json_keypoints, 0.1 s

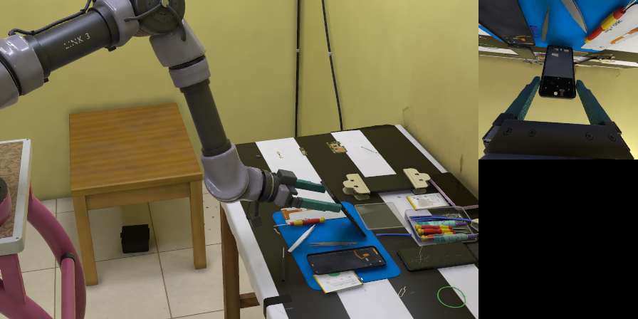R 945 74 107, 93 6 -35, -6 100 1, 74. Camera 484 -1167 917, 18 86 -48, 98 -22 -2
{"arm": {"points": [833.1, 67.4, 149.1, 947.8, 27.4, 106.2, 942.3, 121.2, 106.9]}}

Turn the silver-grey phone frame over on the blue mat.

{"arm": {"points": [827.3, 67.4, 157.6, 933.3, 28.5, 96.6, 928.0, 119.2, 97.3]}}
